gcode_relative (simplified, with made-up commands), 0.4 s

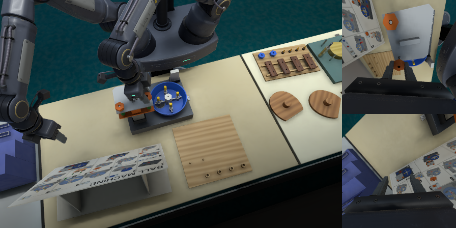R 455 -501 226, 0 0 -100, 47 88 0, 60. L 403 -170 255, 7 23 -97, -96 28 0, 28. Base. Camera 781 -185 913, -40 11 -91, 27 96 0

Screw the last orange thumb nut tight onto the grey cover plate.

T2 G91 G1 X0.5 Y-0.2 Z-2.8 A0.0 B0.0 C0.0 S0.0
